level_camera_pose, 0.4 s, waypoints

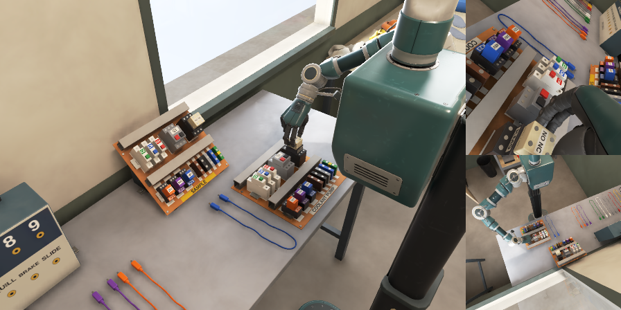R 194 784 987, -3 100 -1, -64 -2 -77, 31, tips 16 24 124, 24 70 125, 5 70 125, -10 43 56, -22 42 51. Base. Camera 883, -2 65 76, 100 3 0
R549696497497600499436498423031t500500500i500500500m500500500r500500500l500500500 B500500500

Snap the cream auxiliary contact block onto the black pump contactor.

R550701496499600500436499423017t505544480i497477492m500478490 B499499500
